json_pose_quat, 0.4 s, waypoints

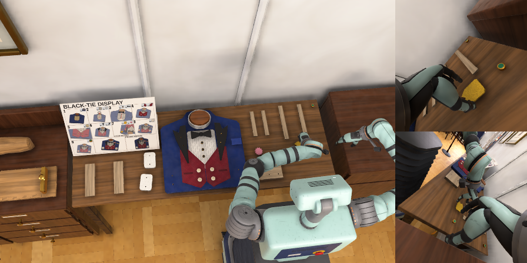R 400 -338 999, -1 0 -100, 21 98 0, 40, tips 13 3 104, 12 76 105, 6 36 63. L 467 -174 897, 2 0 -100, -100 2 -2, 35, tips 13 -7 105, 13 -72 106, 6 -36 62. Base. Camera -230 485 2761, 40 -8 -91, -12 -99 3
{"right": {"position": [0.400, -0.338, 0.999], "rotation": [0.003, -0.103, -0.995, 0.000], "gripper": 0.040, "thumb": [0.013, 0.003, 0.104], "index": [0.012, 0.076, 0.105], "middle": [0.006, 0.036, 0.063]}, "left": {"position": [0.467, -0.174, 0.897], "rotation": [0.008, -0.699, 0.715, -0.006], "gripper": 0.035, "thumb": [0.013, -0.007, 0.105], "index": [0.013, -0.072, 0.106], "middle": [0.006, -0.036, 0.062]}, "base": [0.000, 0.000, 0.000]}

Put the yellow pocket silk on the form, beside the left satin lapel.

{"right": {"position": [0.400, -0.339, 0.999], "gripper": 0.041, "middle": [0.006, 0.036, 0.062]}, "left": {"position": [0.466, -0.172, 0.875], "rotation": [0.008, -0.702, 0.712, -0.006]}}
